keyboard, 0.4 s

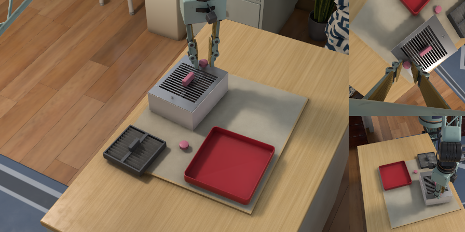R 37 1080 1257, 0 100 0, -99 0 -15, 35. Camera 2001, -3 73 69, 100 5 0

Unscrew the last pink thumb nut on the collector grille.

> x15
